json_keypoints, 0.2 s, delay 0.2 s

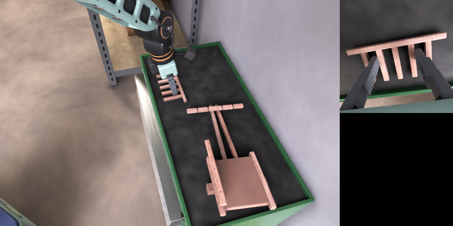R 662 -289 8, 15 -14 -98, -70 -71 0, 58. Camera 202 -554 584, 51 30 -81, 51 -86 -1
{"arm": {"points": [644.6, -272.2, 125.5, 689.4, -261.0, 8.1, 634.7, -316.5, 7.8]}}

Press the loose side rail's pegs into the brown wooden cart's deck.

{"arm": {"points": [637.9, -262.9, 140.9, 685.6, -261.8, 25.3, 636.4, -311.5, 25.7]}}
